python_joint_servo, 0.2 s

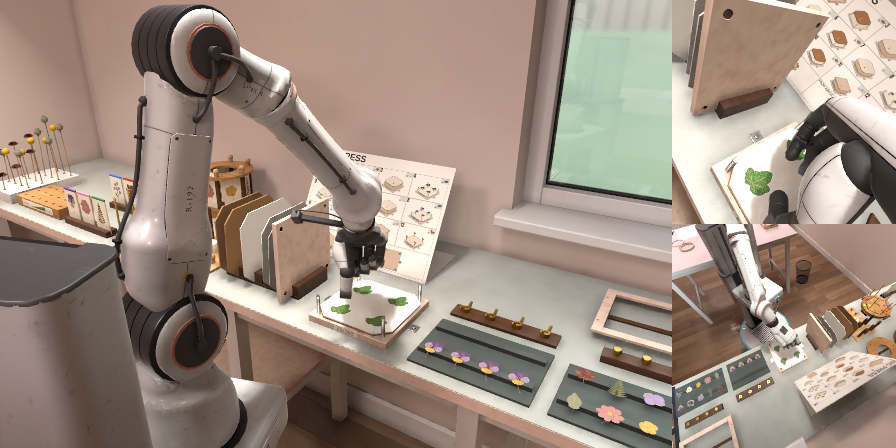R joints 27 6 130 45 30 -87, 516 -126 77, -7 3 -100, 99 16 -6, 26, tips 23 33 155, 24 100 156, 9 62 106, -14 57 94, -30 55 85. Torso joints 477. Base. Camera -459 -382 664, 88 25 -39, 26 -96 -2
arm.servo_j([0.472, 0.106, 2.274, 0.783, 0.532, -1.526])
arm.gripper.move(0.026)
arm.move_thumb(0.023, 0.033, 0.155)
arm.move_index(0.024, 0.100, 0.156)
arm.move_middle(0.009, 0.062, 0.106)
arm.move_ring(-0.014, 0.057, 0.094)
arm.move_little(-0.030, 0.055, 0.085)
torso.move(0.477)
base.move(0.000, 0.000, 0.000)

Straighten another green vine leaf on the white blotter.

arm.servo_j([0.500, 0.155, 2.275, 0.934, 0.610, -1.869])
